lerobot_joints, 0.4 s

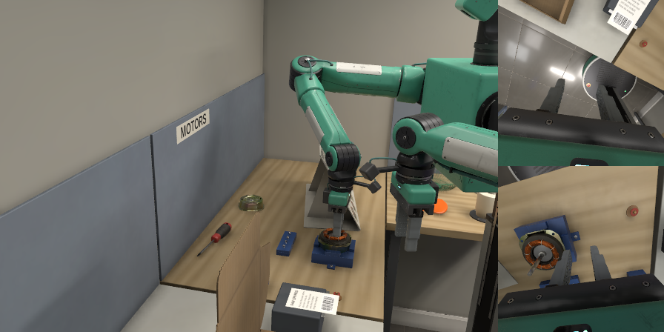R joints 96 11 -119 116 -98 63 -56, 401 11 976, 0 0 -100, 33 94 0, 30. L joints 89 88 -84 141 -87 93 -128, 347 371 1137, 0 0 -100, 0 -100 0, 51. Torso joints 767. Base. Camera 660 1187 1563, -1 -95 -32, -100 1 0
{"right_j1.pos": 95.7, "right_j2.pos": 11.4, "right_j3.pos": -118.7, "right_j4.pos": 116.3, "right_j5.pos": -97.5, "right_j6.pos": 62.9, "right_j7.pos": -55.7, "right_grip.pos": 27, "left_j1.pos": 88.7, "left_j2.pos": 88.4, "left_j3.pos": -84.3, "left_j4.pos": 140.7, "left_j5.pos": -86.8, "left_j6.pos": 92.8, "left_j7.pos": -127.6, "left_grip.pos": 46, "t1.pos": 767.2, "forward.pos": 0.0, "left.pos": 0.0, "turn_left.pos": 0.0}

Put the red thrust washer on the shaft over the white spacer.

{"right_j1.pos": 90.1, "right_j2.pos": -0.7, "right_j3.pos": -116.7, "right_j4.pos": 101.8, "right_j5.pos": -95.8, "right_j6.pos": 63.5, "right_j7.pos": -53.9, "right_grip.pos": 27, "left_j1.pos": 88.5, "left_j2.pos": 88.4, "left_j3.pos": -84.5, "left_j4.pos": 140.9, "left_j5.pos": -87.1, "left_j6.pos": 92.5, "left_j7.pos": -127.4, "left_grip.pos": 46, "t1.pos": 769.2, "forward.pos": 0.0, "left.pos": -0.1, "turn_left.pos": 0.0}
